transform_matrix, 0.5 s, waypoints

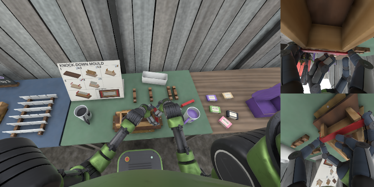R 418 -142 930, 17 34 -93, -89 46 1, 41, tips 0 -29 146, 12 29 144, -12 28 146. L 390 -132 904, 0 -66 -75, 100 1 -1, 109, tips 0 58 146, 12 -69 145, -12 -68 145. Base. Camera 92 -4 1705, 52 -3 -85, -7 -100 0
right matrix: -0.428 -0.888 0.169 0.418 -0.821 0.460 0.337 -0.142 -0.377 0.006 -0.926 0.930; gripper: 0.041; thumb: 0.000 -0.029 0.146; index: 0.012 0.029 0.144; middle: -0.012 0.028 0.146
left matrix: -0.014 1.000 0.003 0.390 0.752 0.013 -0.659 -0.132 -0.659 -0.007 -0.752 0.904; gripper: 0.109; thumb: 0.000 0.058 0.146; index: 0.012 -0.069 0.145; middle: -0.012 -0.068 0.145
base: 0.000 0.000 0.000

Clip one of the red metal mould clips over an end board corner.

right matrix: -0.429 -0.888 0.167 0.426 -0.823 0.460 0.333 -0.143 -0.373 0.006 -0.928 0.918; index: 0.012 0.027 0.149; middle: -0.012 0.028 0.147
left matrix: -0.017 1.000 -0.001 0.398 0.752 0.012 -0.659 -0.133 -0.659 -0.012 -0.752 0.900; gripper: 0.095; thumb: 0.000 0.021 0.145; index: 0.012 -0.035 0.149; middle: -0.012 -0.033 0.148
